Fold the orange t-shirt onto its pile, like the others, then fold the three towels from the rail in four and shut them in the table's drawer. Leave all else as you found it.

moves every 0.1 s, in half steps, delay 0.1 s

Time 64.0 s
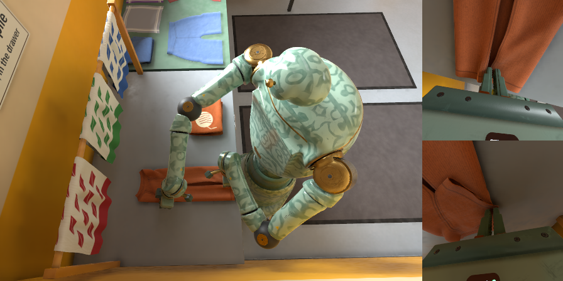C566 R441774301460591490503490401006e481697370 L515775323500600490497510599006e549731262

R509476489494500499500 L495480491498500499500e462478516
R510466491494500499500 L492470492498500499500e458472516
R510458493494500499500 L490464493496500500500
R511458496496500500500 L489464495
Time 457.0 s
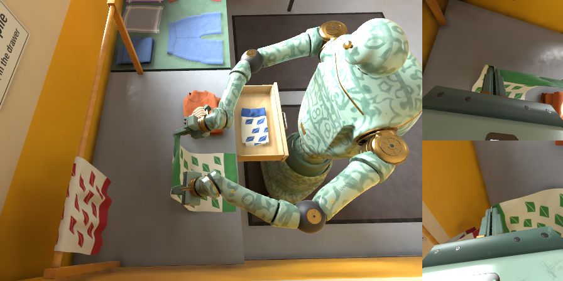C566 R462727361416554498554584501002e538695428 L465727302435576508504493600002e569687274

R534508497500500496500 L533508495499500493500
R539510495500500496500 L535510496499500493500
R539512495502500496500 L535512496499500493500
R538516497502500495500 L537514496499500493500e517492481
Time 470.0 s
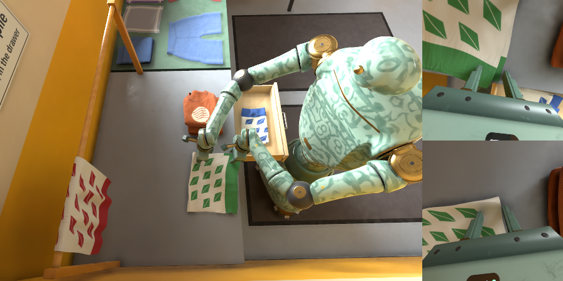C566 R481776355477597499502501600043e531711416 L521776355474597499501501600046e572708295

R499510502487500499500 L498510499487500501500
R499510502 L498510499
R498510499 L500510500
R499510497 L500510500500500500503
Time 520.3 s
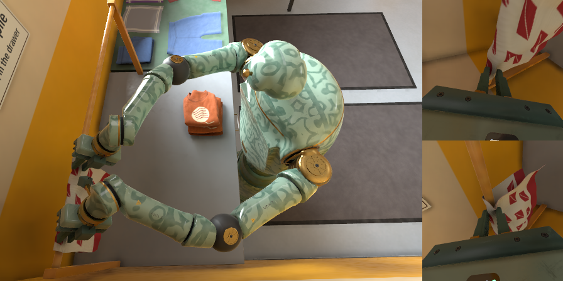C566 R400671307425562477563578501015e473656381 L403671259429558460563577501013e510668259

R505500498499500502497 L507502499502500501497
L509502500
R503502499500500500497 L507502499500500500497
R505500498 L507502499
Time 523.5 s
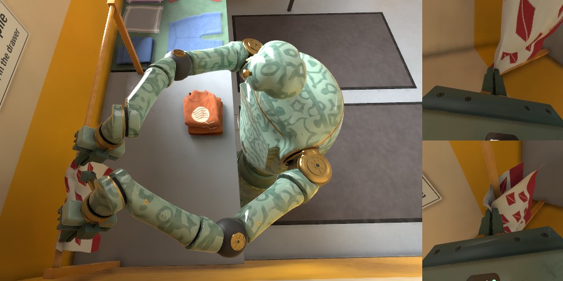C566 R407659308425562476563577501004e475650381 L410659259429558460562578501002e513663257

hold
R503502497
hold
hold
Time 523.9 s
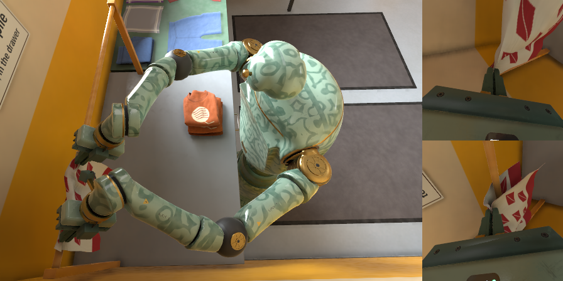C566 R407659308425562476563577501004e475650381 L410659259429558460562578501002e513663257

hold
hold
L507502499
R505500498
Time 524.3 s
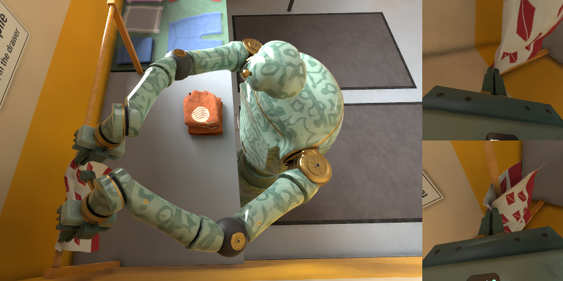C566 R407659308425562476563577501004e475650381 L410659259429558460562578501002e513663257

hold
hold
hold
hold
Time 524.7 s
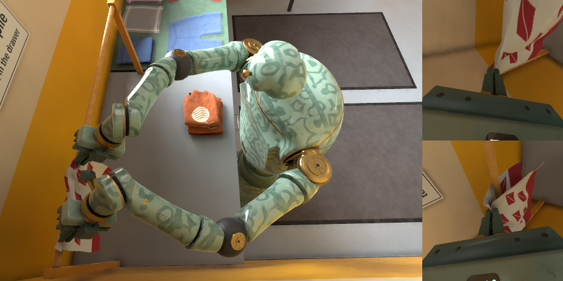C566 R407659308425562476563577501004e475650381 L410659259429558460562578501002e513663257

hold
hold
hold
hold
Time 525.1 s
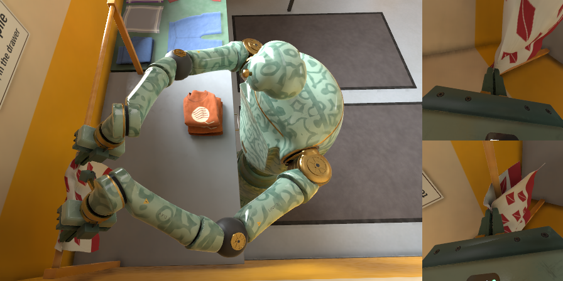C566 R407659308425562476563577501004e475650381 L410659259429558460562578501002e513663257

hold
hold
R505492498 L507494499
R507484499501500503500 L509486500501500503500
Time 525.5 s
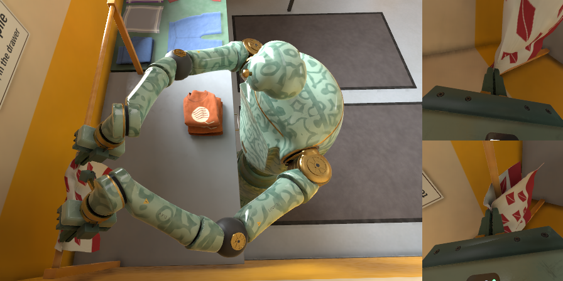C566 R407659308425562476563577501004e476650380 L410659259429558460562578501002e513663257

R509478500500500504500 L511480500500500504500
R511474500500500504500e493490525 L513476499
R511470500500500504500 L513472499500500504500
R511468500499498506500 L513470501500500504500
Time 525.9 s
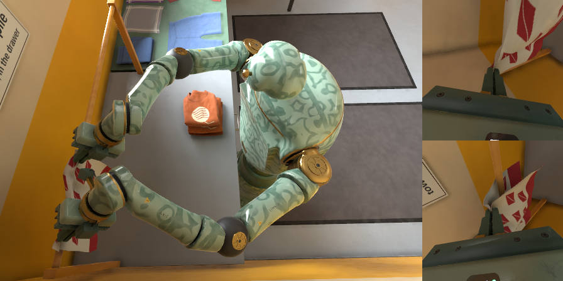C566 R408653308423559477561579501004e477646381 L411653259427556460560580501002e514661257

R513466499499498506500 L513468501499500506500
R513464501499500506500e490498522 L514466502499500506500e485470535
R514464502501500507500e493490521 L517466501499500506500
R517464501501500507500 L518464499501500507500
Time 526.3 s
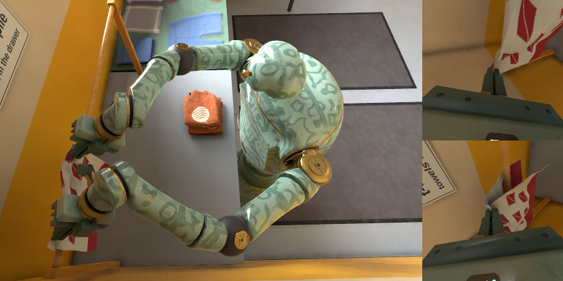C566 R410646309421556476558582501004e479643381 L413646260425553459558582501002e515657257

R517464501499500506500 L518466499501500507500
R517466501499500506500 L519468502501500507500
R516466503501500507500 L519468502501500507500
R518468504501500507500 L519470502499500506500
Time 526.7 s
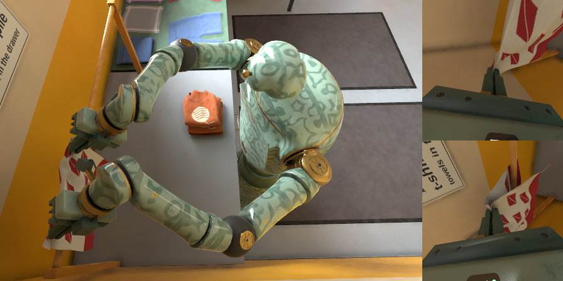C566 R413638310418552476553585501003e481640382 L416637260423549460553585501002e516654257

R519472502499500506500 L516474503499500506500
R514476502499500506500 L516478503499500506500
R513478501 L515480500500500504500
R513482501500500504500 L513484499500500504500
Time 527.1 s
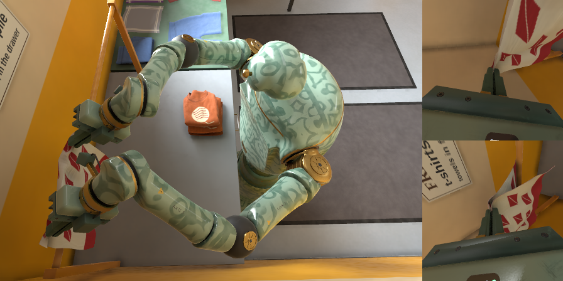C566 R415632311416548476549587501003e482637383 L418632261421546459550587501002e518652256

R510490498 L511494500
hold
R503500497
L505502498
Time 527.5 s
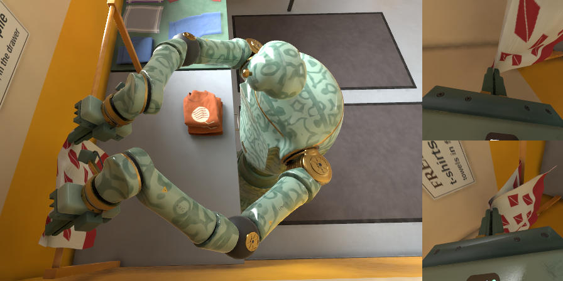C566 R416630311415547476548588501003e482637383 L419630261420545459549587501002e518652256

hold
hold
hold
hold
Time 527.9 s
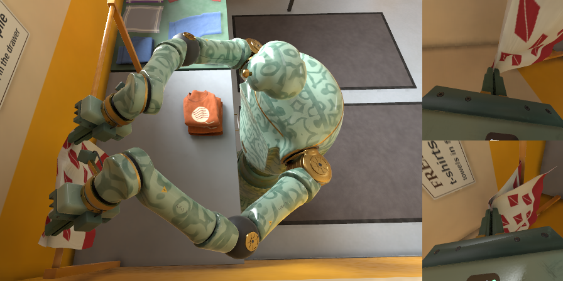C566 R417630311415547476548588501003e482637383 L419630261420545459549587501002e518652256

hold
B495501500
B485502499
B472504498
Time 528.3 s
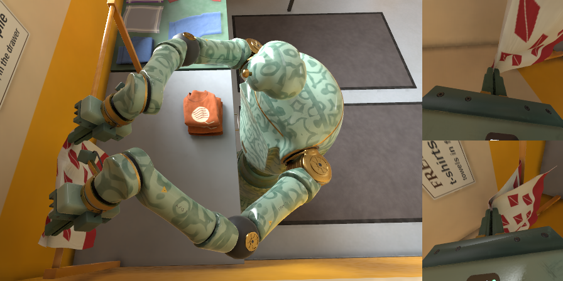C566 R417631311415547476548587501003e485637383 L419631261421545459549587501002e521652257

B461506497
B452509496
B445510495
B440510495
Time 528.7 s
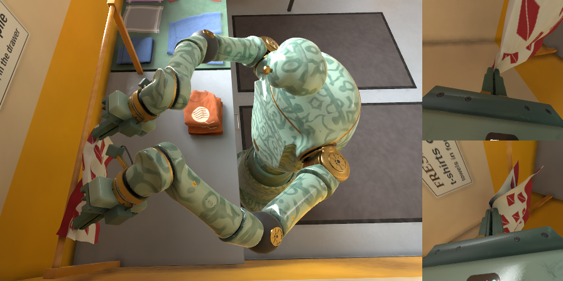C566 R436630314415547476548588501003e504637388 L438630265420545460549587500002e539652261

B435515489
B436521484
B440512494
L498506490502500501500 B447507498
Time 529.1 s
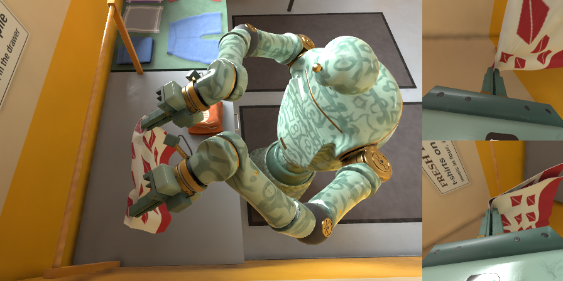C566 R462630322415547478548588500003e530638396 L463630272419545461549587499002e562651268

L505500493 B455505500
B465503500
B476501499
B488499499
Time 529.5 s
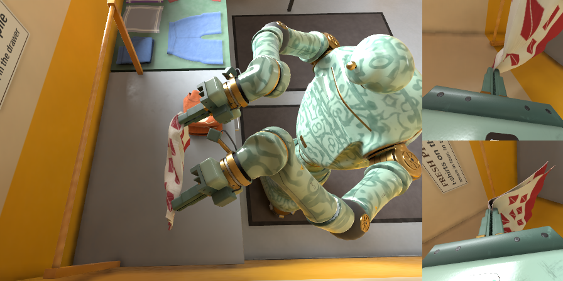C566 R482630324414547479548588500003e546638398 L482630274419544462548588499002e578651271

hold
hold
hold
hold
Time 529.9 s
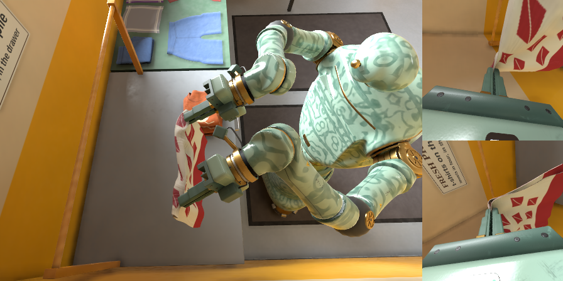C566 R482631325414547479548588500003e547638398 L482631275419545462549587499002e578651271

hold
hold
hold
hold
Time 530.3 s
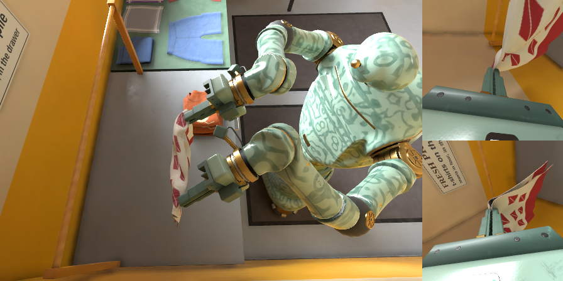C566 R482630325414547479548588500003e547638398 L483630275419545462548588499002e578651271

hold
hold
hold
hold
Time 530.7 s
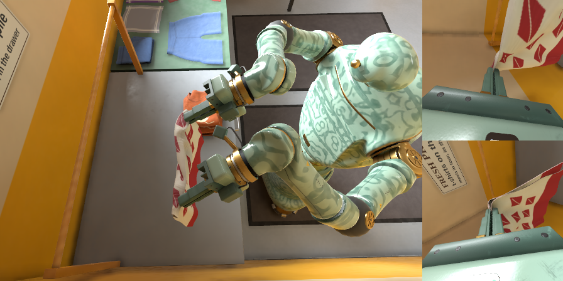C566 R482630325414547479548588500003e547638398 L483630275419545462548588499002e578651271

hold
hold
hold
hold
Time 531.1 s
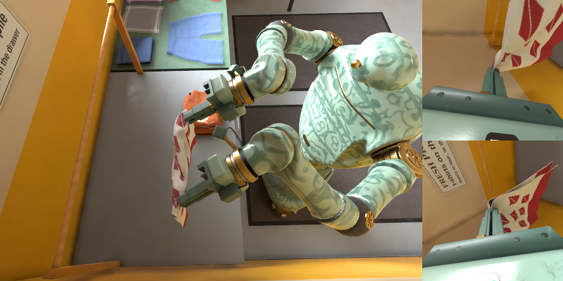C566 R482630325414547479548588500003e547638398 L483630275419545462548588499002e578651271

hold
hold
hold
hold
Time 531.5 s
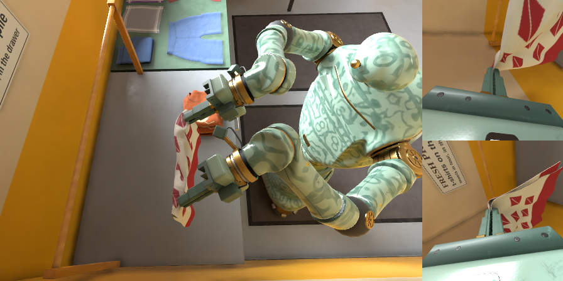C566 R482630325414547479548588500003e547638398 L483630275419545462548588499002e578651271

hold
hold
hold
hold
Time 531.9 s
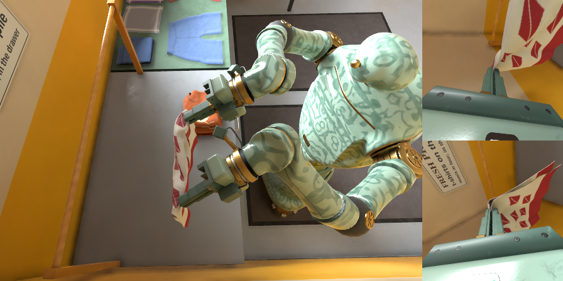C566 R482630325414547479548588500003e547638398 L483630275419545462548588499002e578651271

hold
hold
hold
hold
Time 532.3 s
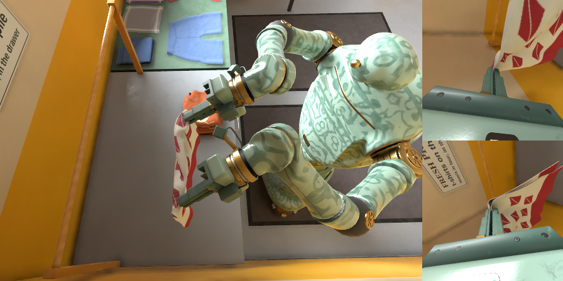C566 R482630325414547479548588500003e547638398 L483630275419545462548588499002e578651271

hold
hold
hold
hold
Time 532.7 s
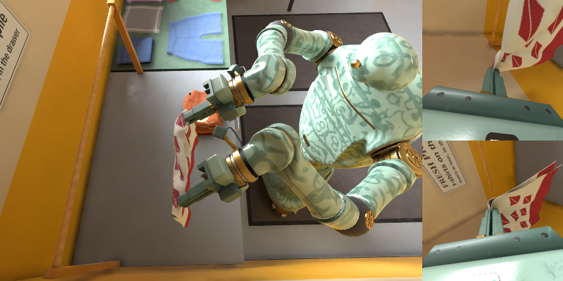C566 R482630325414547479548588500003e547638398 L483630275419545462548588499002e578651271

hold
hold
hold
hold
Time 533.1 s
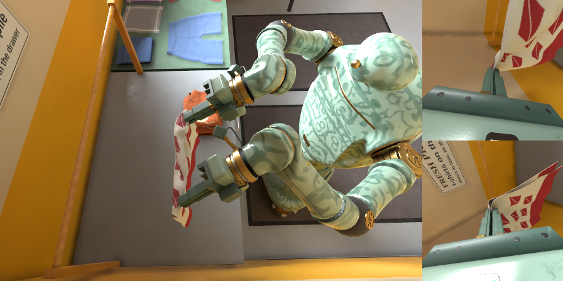C566 R482630325414547479548588500003e547638398 L483630275419545462548588499002e578651271

R495514507 L495514507
R488528512 L489528510
R482538516 L483538514
R479540517499498497500 L482540516501498498500
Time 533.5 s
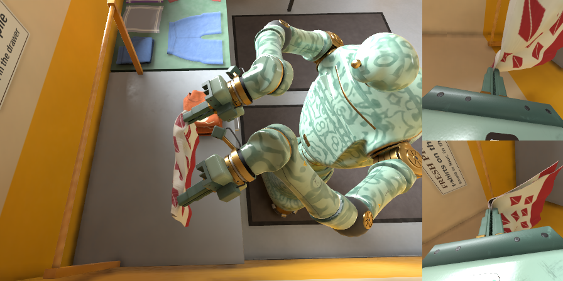C566 R480634326414547479548588500003e544640402 L481634276419545462548587500002e577654271

R480544515 L482544516
R479548517 L481550518
R477554518501500498500 L479554519498500499500
R476558520 L477558518499498497500
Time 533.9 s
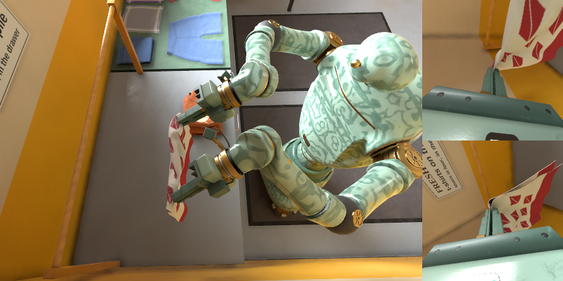C566 R475644329415548478549587500003e539646407 L476644280420546462549587500002e574659273

R475562522501498498500 L478562521
R477566523499498497500 L479564519
R478566521 L480568520500498500500
R479568519499498497500e485526530 L480570520499498497500
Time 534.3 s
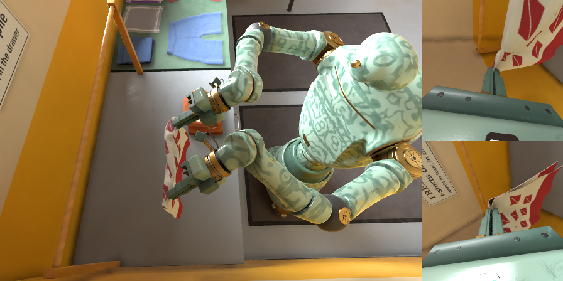C566 R470657334416549477551586500003e534653414 L471657284421546461550586501002e572665275

R480572520 L481570518
R480572520501500498500 L483570519
R481572518501500498500 L486574518501500498500
R484572517 L485572515
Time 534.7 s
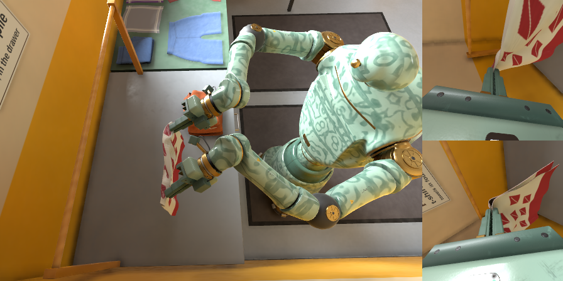C566 R465674338417551476552585501003e531661420 L467675289422548460552585501002e569672277

R486572518499500497500 L485570515e494520508
R486570518 L486570516499500497500
R487566514501500498500 L490566513
R488564512 L490564513
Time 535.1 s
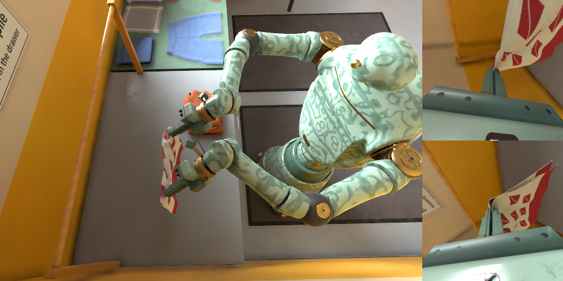C566 R462688342418552476553585501003e529669423 L464688291423549460553585501002e568678280

R490560513 L492560509
R493556512e497518507 L493558510
R493552510499500497500 L495552511501500498500
R494548508 L496546509
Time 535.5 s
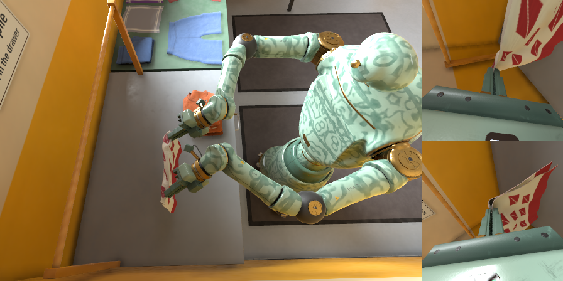C566 R460700344418552476553585501003e528674426 L462701294423549460554584501002e567684282

R497544507 L498542505
R497536507 L496536505
R498522504 L498522504
hold
